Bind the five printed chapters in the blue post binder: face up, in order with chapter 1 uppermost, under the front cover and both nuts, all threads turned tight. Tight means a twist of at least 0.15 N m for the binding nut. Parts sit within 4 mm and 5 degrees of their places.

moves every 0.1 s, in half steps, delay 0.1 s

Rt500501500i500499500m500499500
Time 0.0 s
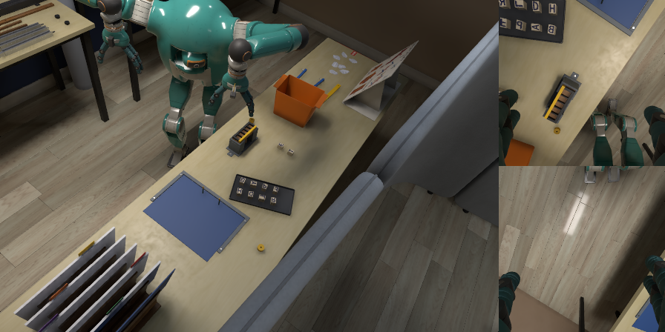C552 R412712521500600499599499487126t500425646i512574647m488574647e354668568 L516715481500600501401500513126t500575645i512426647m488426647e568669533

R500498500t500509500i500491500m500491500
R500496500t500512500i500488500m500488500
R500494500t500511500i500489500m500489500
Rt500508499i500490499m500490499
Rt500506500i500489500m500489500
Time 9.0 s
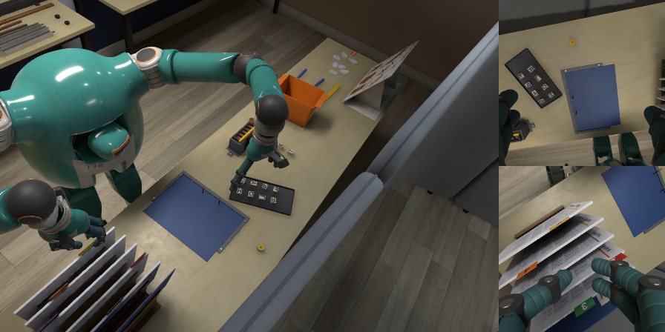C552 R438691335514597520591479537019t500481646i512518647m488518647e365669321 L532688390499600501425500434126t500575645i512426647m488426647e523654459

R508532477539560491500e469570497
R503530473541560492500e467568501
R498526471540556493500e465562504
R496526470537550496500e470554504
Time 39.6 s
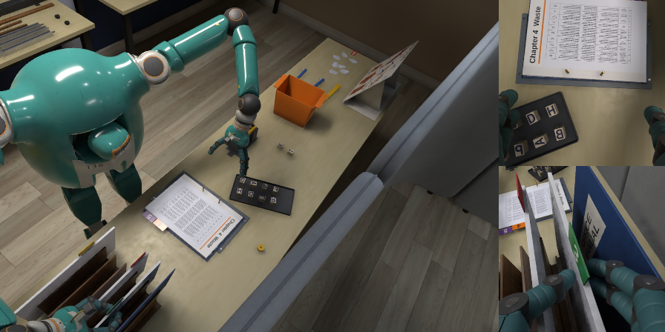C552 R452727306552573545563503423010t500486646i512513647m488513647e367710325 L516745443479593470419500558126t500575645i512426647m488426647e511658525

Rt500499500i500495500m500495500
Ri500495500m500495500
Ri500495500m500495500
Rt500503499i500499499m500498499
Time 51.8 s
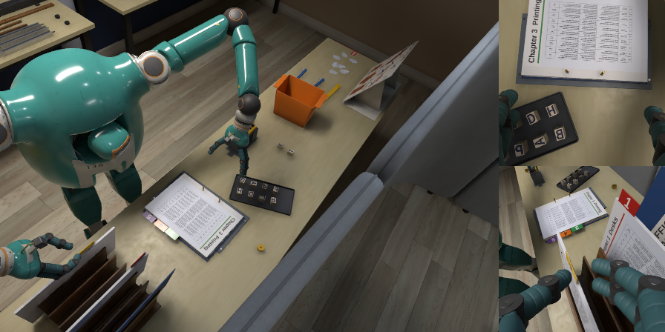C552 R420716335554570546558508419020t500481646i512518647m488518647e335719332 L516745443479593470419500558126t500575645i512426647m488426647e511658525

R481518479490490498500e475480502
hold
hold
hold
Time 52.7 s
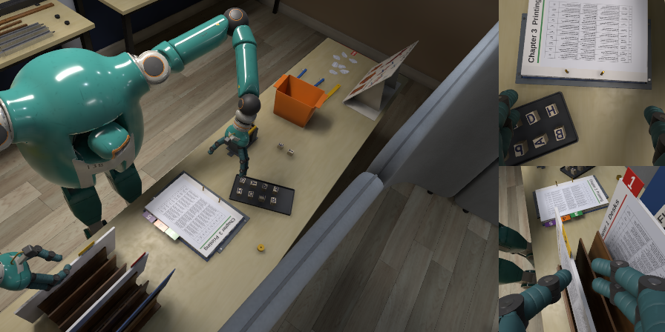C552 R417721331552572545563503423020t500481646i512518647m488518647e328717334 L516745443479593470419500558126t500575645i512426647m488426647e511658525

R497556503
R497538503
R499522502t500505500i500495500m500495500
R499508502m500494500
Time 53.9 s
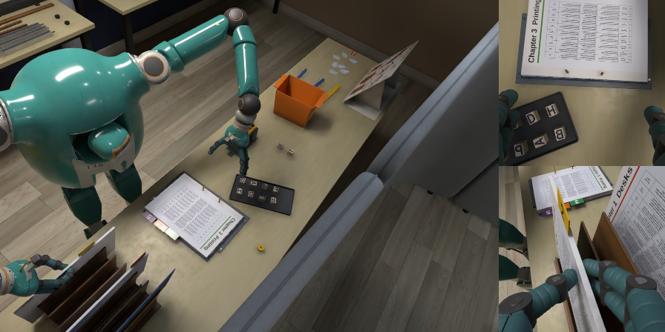C552 R415735333552572545563503423001t500490645i512507646m488508647e324723339 L516745443479593470419500558126t500575645i512426647m488426647e511658525

Rt500531480
hold
R503494499
R508472497501498503500m500474485
R515448500503496503500
R537432520508490506500
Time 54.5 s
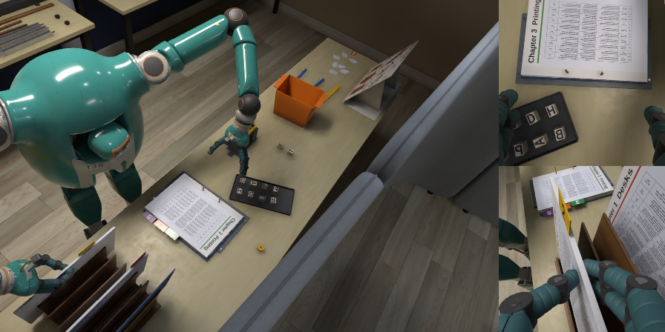C552 R416733333551573546564504423000t500490645i512507646m488508647e326722337 L516745443479593470419500558126t500575645i512426647m488426647e511658525

R557434549513486510500
R571456577512486512500
R577484595509490508500
R577498603505494502500
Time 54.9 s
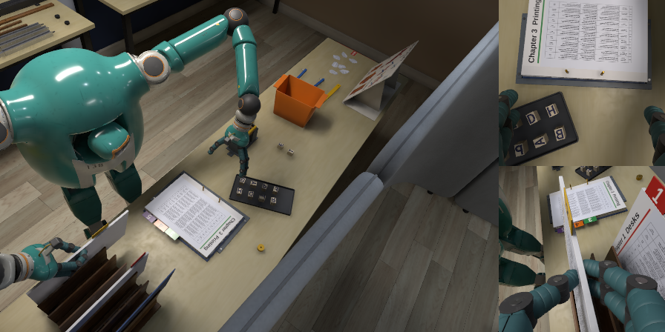C552 R427721343541572555570514430000t500490645i512506646m488508646e340716329 L516745443479593470419500558126t500575645i512426647m488426647e511658525

R577500603e578524501
R575498603
R575498603
R575498603502502501500
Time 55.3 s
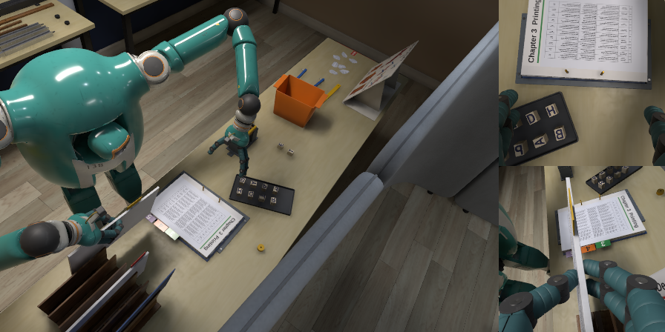C552 R443720366538572558572516432000t500490645i512506645m488507646e358720329 L516745443479593470419500558126t500575645i512426647m488426647e511658525

R575496603i500478488m500476487
R578492602504504502500
R577490595505508504500
R566492559512524507500
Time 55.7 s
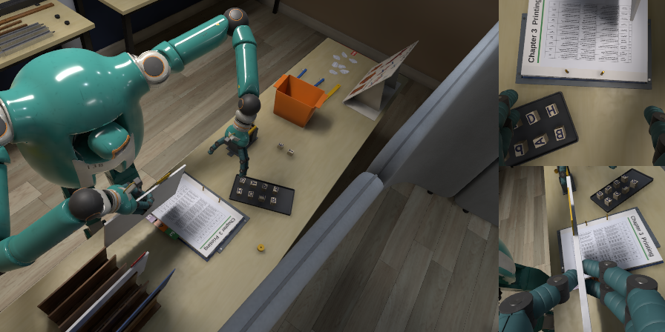C552 R459720388538572559571518432000t500490645i512506645m488507646e379721332 L516745443479593470419500558126t500575645i512426647m488426647e511658525

R554496517518540510500e531514520
R539500485519548511500
R527502473519550511500
R516508474521548511500
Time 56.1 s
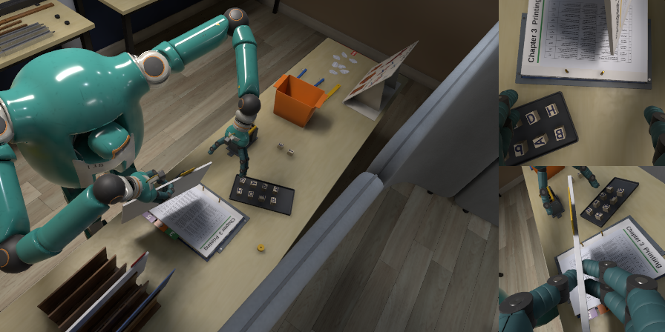C552 R471719395547569556550531419000t500490645i512506645m488507646e388722336 L516745443479593470419500558126t500575645i512426647m488426647e511658525

R506512481526546511500
R492518494531544509500
R478524506534540506500
R468530512538536503500
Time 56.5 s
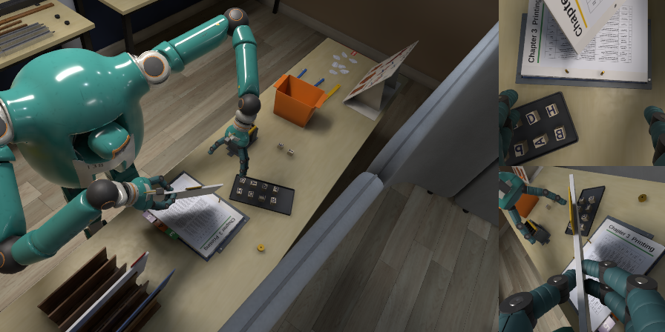C552 R473721391560563550518550415000t500490645i512506645m488507646e382729338 L516745443479593470419500558126t500575645i512426647m488426647e511658525

R466536518541534501500
R467540516545530498500
R470542513546528494500
R476544509545526491500i500480490
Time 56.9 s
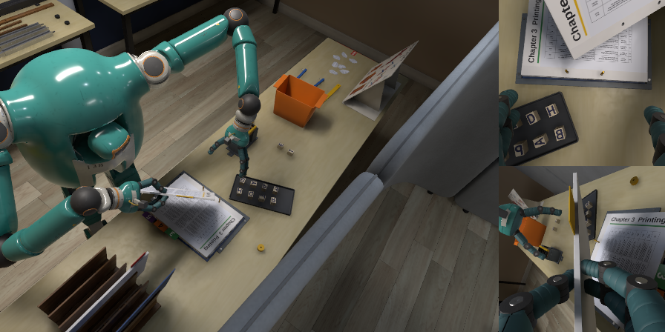C552 R467729394572548550498574433000t500490645i512505645m488507646e366744348 L516745443479593470419500558126t500575645i512426647m488426647e511658525

R482544507544524489500
R487546505546522485500
R491550505546524485500
R507552505542528483500
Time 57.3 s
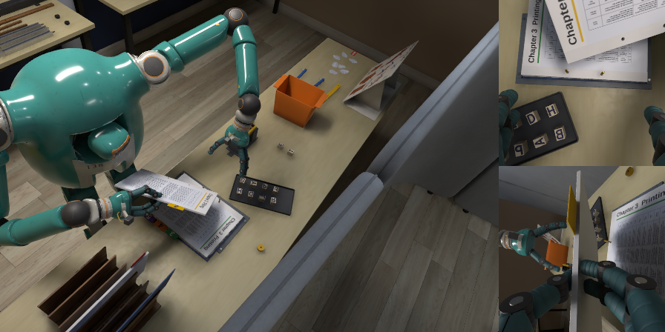C552 R463738395584525549494592462000t500489645i512505644m488507646e347758368 L516745443479593470419500558126t500575645i512426647m488426647e511658525

R523552508540530483500t500532479i500482491
R550560506535534480500
R567566505529534478500
R557558503519526482500
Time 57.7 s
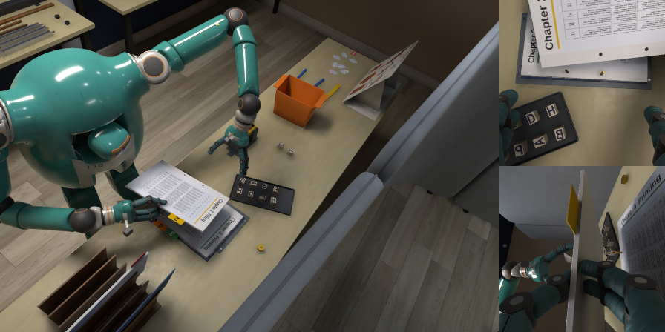C552 R469749395595501532502600492000t500489646i512504644m488507645e341764391 L516745443479593470419500558126t500575645i512426647m488426647e511658525

R536546498509516489500
R514524497
R503506499501502498500
R500498500
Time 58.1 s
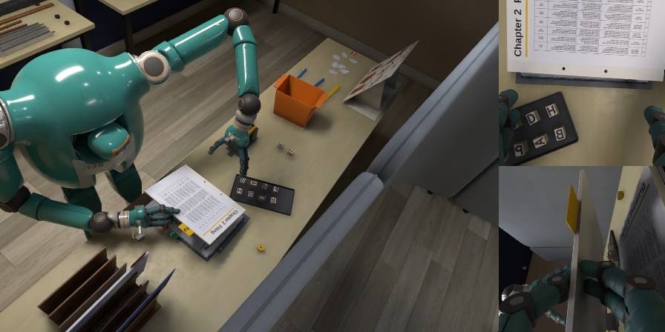C552 R478759395598490519510600500000t500489646i512504644m488507646e347766400 L516745443479593470419500558126t500575645i512426647m488426647e511658525

R500498500501500498500
hold
Rt500533478i500483492
R500500500
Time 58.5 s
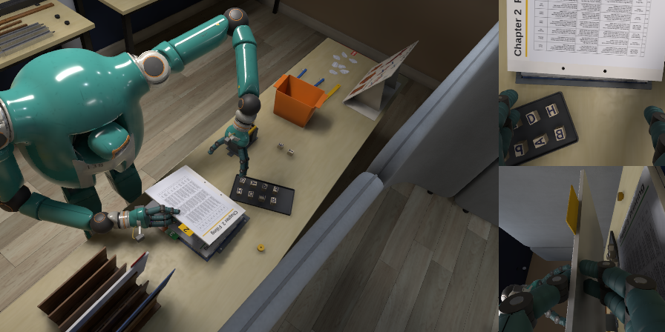C552 R478759394598490518510600500000t500489646i512504644m488507645e347766400 L516745443479593470419500558126t500575645i512426647m488426647e511658525

R501508498500496496500
R500514496500492491500e512502503
R499514497e509502504
R501510498e506500507
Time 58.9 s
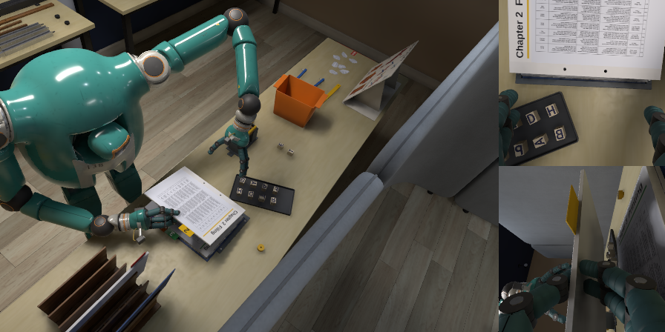C552 R478761394597488521512599499000t500489646i512504644m488507645e348766401 L516745443479593470419500558126t500575645i512426647m488426647e511658525

Re504500506
hold
hold
hold
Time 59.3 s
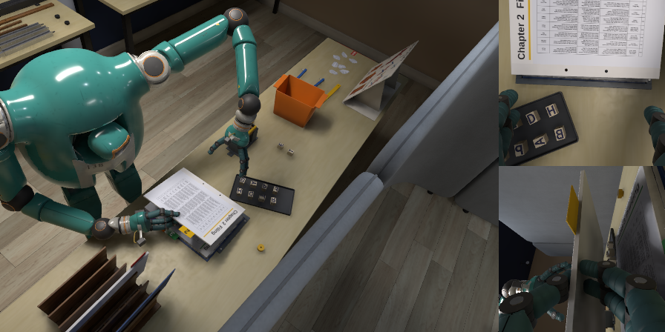C552 R478763394597487522513599499000t500489646i512504644m488507645e348766401 L516745443479593470419500558126t500575645i512426647m488426647e511658525

R498500499501500498500i500484493
R498502499499502497500
R500506500
R500506500
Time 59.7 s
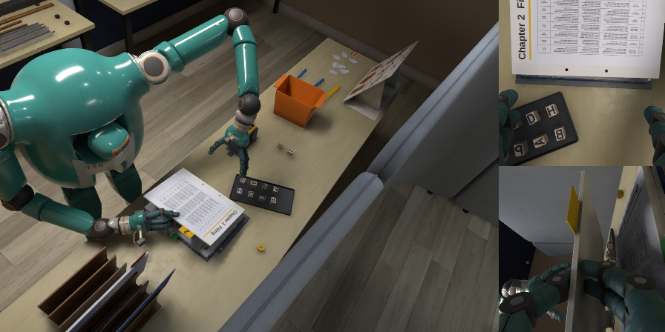C552 R478763394597487521514599498000t500489646i512505645m488507645e348766402 L516745443479593470419500558126t500575645i512426647m488426647e511658525

R500506500
R500506500500500500500
R500506500499500502500
R500504500497500501500
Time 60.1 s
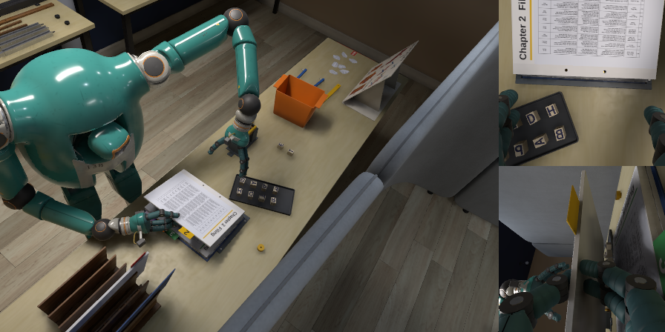C552 R478765394597487521513599498000t500489646i512505645m488507645e349766403 L516745443479593470419500558126t500575645i512426647m488426647e511658525

hold
hold
hold
R500498500500500511500t500519491i500492497m500488495
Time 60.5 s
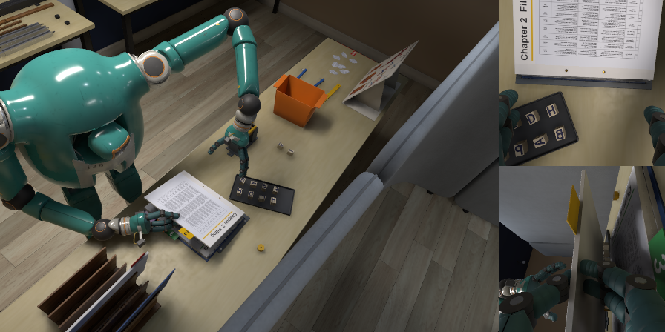C552 R478766394597489521512599496000t500489646i512505645m488507645e348766402 L516745443479593470419500558126t500575645i512426647m488426647e511658525

R500498500499500522500t500501500i500499500m500499500e479494434
R498496499499502523500t500499500i500501500m500501500e485492443
R500502500498504525500t500498499i500503500m500502500
R504512500498504530500t500497499i500504500m500503500
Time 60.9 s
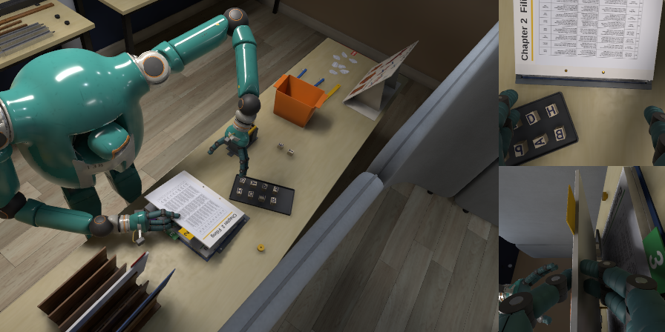C552 R477765394598501521500600495003t500487647i512506645m488508646e345765393 L516745442479593470419500558126t500575645i512426647m488426647e511658525

R504520500498506534500t500496500m500503500
R505522498497506536500t500498500i500503500m500503500
R503522497497506536500m500501499
R503522497497504536500i500502499m500501499
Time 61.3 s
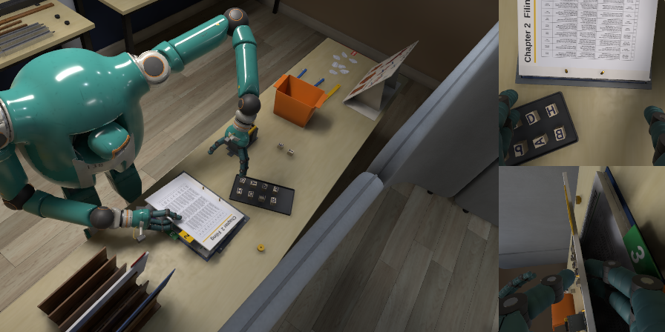C552 R478769394596524517477597493011t500484646i512511646m488513647e350766404 L516745443479593470419500558126t500575645i512426647m488426647e511658525

R489516500499504528500t500498500i500504500m500503499
R467506501500502515500i500505501m500504500
R447506501499500508500m500506500
R441508500498500505500i500505502m500506501
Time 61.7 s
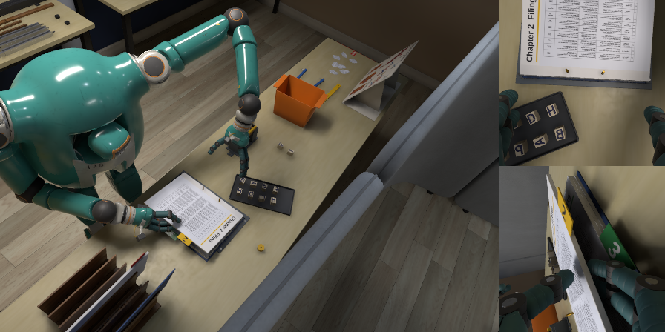C552 R476772394590542514459591493013t500483646i512513645m488514645e354766410 L516745443479593470419500558126t500575645i512426647m488426647e511658525

R443506501499500506500i500502501m500507502
R453502503499498506500
R467492505
R482476507499500502500t500499500
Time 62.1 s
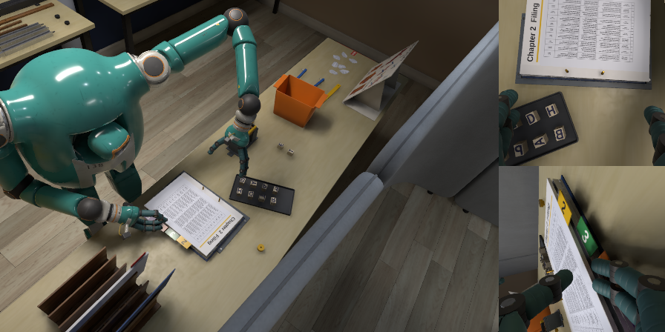C552 R464773394588546514454589492018t500482646i512518647m488518647e345765412 L516745443479593470419500558126t500575645i512426647m488426647e511658525

R506454511494494499500m500499500
R531440518486484496500e543508466
R550422520478476495500e570510439
R560406517473470492500m500499500
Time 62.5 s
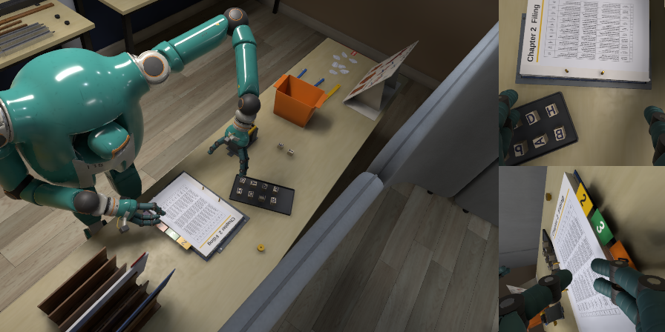C552 R465765396587547516455588485020t500481646i512518647m488519647e348765410 L516745443479593470419500558126t500575645i512426647m488426647e511658525

R558394501470466494500
R553390484470464494500
R541394461471466492500
R526398440471466492500e583448375
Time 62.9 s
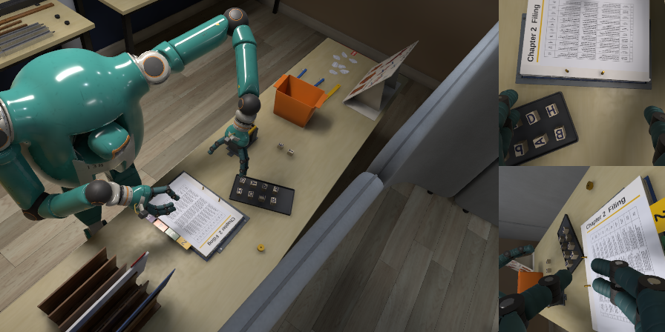C552 R476743398584547527467584456020t500481646i512518647m488518647e371764391 L516745443479593470419500558126t500575645i512426647m488426647e511658525

R513402425472468494500e567436372
R504406417472468494500
R497412411473468492500
R492414409473468492500
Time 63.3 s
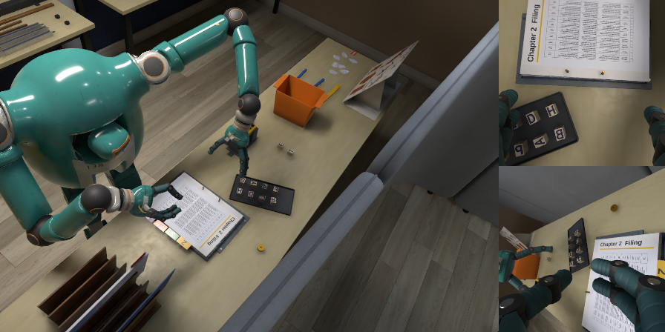C552 R479722383578551536484572433020t500481646i512518647m488518647e386751365 L516745443479593470419500558126t500575645i512426647m488426647e511658525

R483424405473468492500
R472434400471466492500
R462452398471464492500
R452466394468464493500e458428427
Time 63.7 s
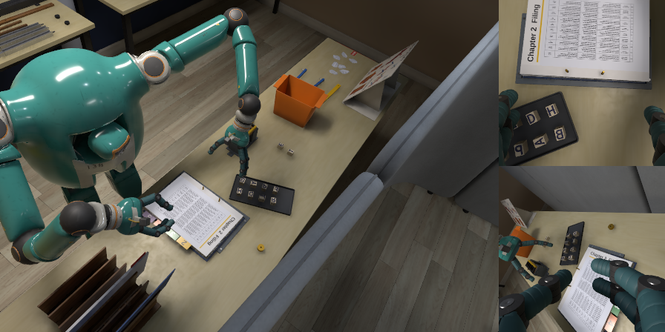C552 R476706363572555543507556417020t500481646i512518647m488518647e389734345 L516745443479593470419500558126t500575645i512426647m488426647e511658525

R443482395468466493500e436430431
R436494398468466493500e428434440
R434510401468464493500e427442453
R433520403470464494500e429444463
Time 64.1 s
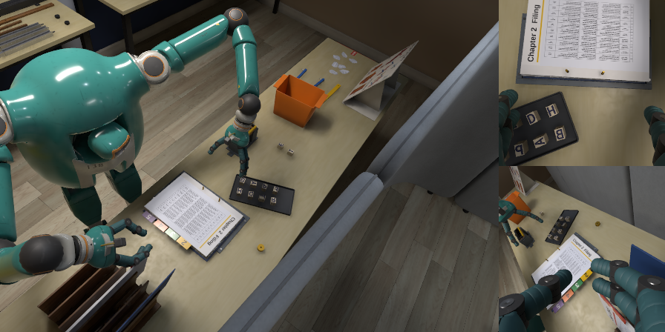C552 R464701340563562546532534411020t500481646i512518647m488518647e377719331 L516745443479593470419500558126t500575645i512426647m488426647e511658525

R434528406470466494500e438454473
R434538410470466494500e443460482
R444542428475472493500e457474488
R461534450481480494500
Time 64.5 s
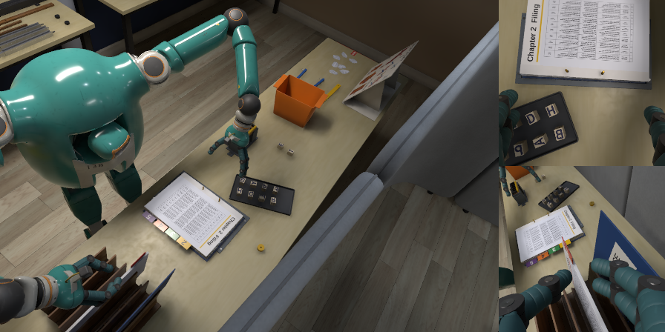C552 R449708319555570547555512417020t500481646i512518647m488518647e363708324 L516745443479593470419500558126t500575645i512426647m488426647e511659525

R479524473488488497500
R493508491
hold
hold
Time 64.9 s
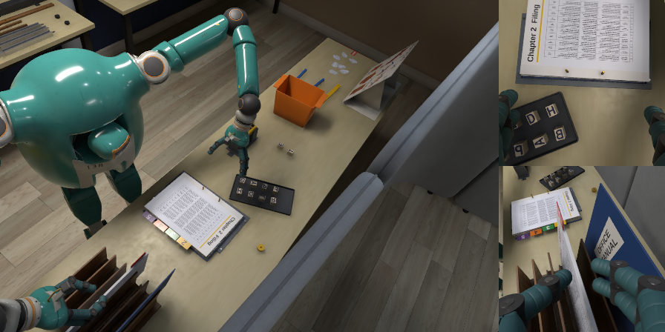C552 R444712312552572545563503423020t500481646i512518647m488518647e360707324 L516745443479593470419500558126t500575645i512426647m488426647e511658525

hold
R499534502t500501500i500499500m500499500
R496566505
R496572505
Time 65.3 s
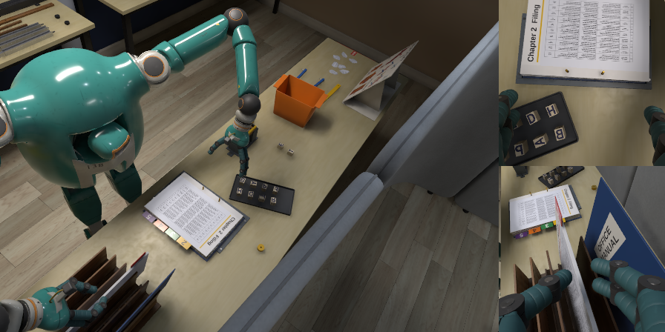C552 R444718312552572545563503423019t500482646i512517647m488518647e359709324 L516745443479593470419500558126t500575645i512426647m488426647e511658525

R497556501m500499500
R497538501499500502500
R497522503t500505500i500495500m500495500
Rt500506500m500494500
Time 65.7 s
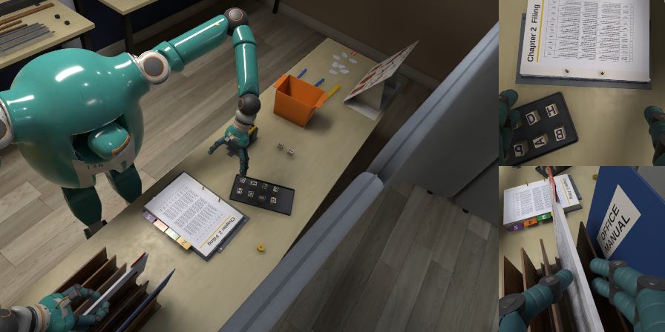C552 R443728312552573545563503422017t500482646i512517647m488517647e356715326 L516745443479593470419500558126t500575645i512426647m488426647e511658525

R500502500t500506500i500494500m500494500
Rt500506500i500494500m500494500
Rt500501500i500494500m500494500
Rt500500499i500494499m500494499
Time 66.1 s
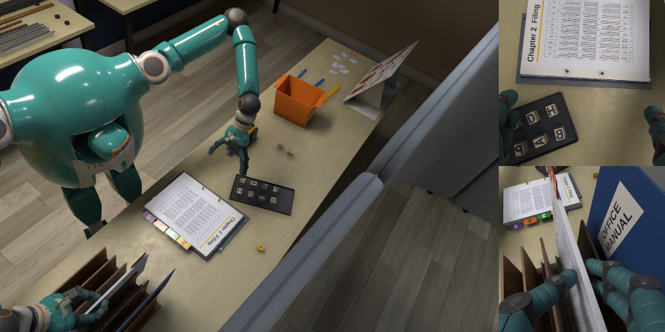C552 R443729313552573545563503423005t500488646i512510647m488510647e356716327 L516745443479593470419500558126t500575645i512426647m488426647e511658525

Rt500508497i500495498m500494498
Rt500522489i500488493m500487493
Rt500532481i500481489m500479488
R500500500t500533479i500477487m500475486
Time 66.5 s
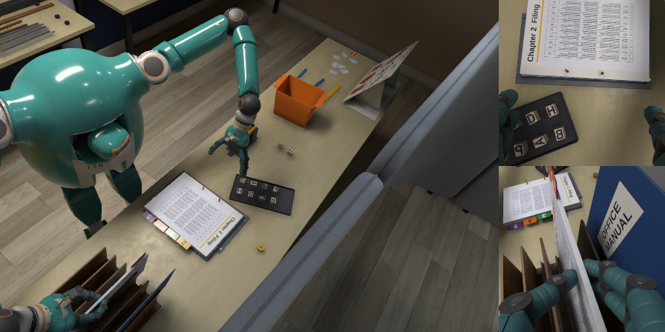C552 R443729313552573545563503423001t500490645i512507646m488509647e356715327 L516745443479593470419500558126t500575645i512426647m488426647e511658525

Rt500531480m500475486
hold
R501496498
R506474496502500501500
R515448500504496502500
R535432520508490506500e549448482
R555432544513484510500e566440483
